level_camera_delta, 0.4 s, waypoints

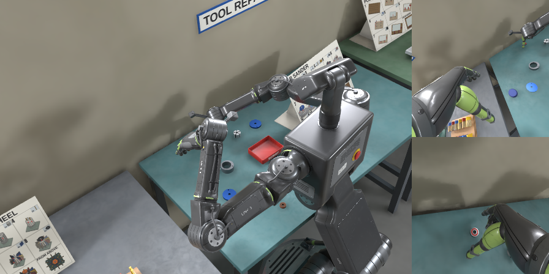R -119 1370 1467, -20 98 2, 7 -1 100, 68, tips 15 -10 124, 15 103 125, 6 44 75, -10 40 66, -21 39 60. L -120 1019 965, 0 100 0, 72 0 -70, 96, tips 15 12 123, 21 -106 124, 4 -106 125, -13 -107 122, -28 -104 102. Base. Camera 2266, -7 69 72, 100 10 0

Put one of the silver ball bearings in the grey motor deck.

R499505500500500500477t500513500i501479487m500500500r500500500l500500500 L500500500t500500500 B500500500
